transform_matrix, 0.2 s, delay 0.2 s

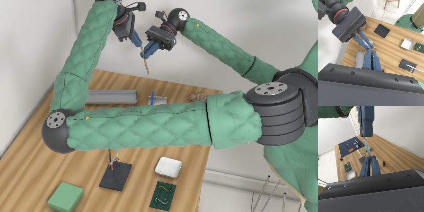R 753 118 1129, -18 93 -33, 98 20 1, 7. L 751 152 1193, -11 -49 -87, -72 64 -27, 3. Camera -389 1003 2053, 60 -50 -63, -63 -78 3
right matrix: -0.078 0.980 -0.181 0.753 0.317 0.197 0.928 0.118 0.945 0.015 -0.327 1.129; gripper: 0.007
left matrix: -0.689 -0.716 -0.111 0.751 -0.589 0.643 -0.489 0.152 0.422 -0.272 -0.865 1.193; gripper: 0.003

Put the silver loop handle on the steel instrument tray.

right matrix: -0.075 0.981 -0.181 0.754 0.319 0.195 0.927 0.118 0.945 0.012 -0.328 1.129; gripper: 0.000
left matrix: -0.978 0.090 -0.189 0.753 0.144 0.945 -0.293 0.147 0.153 -0.314 -0.937 1.195; gripper: 0.004
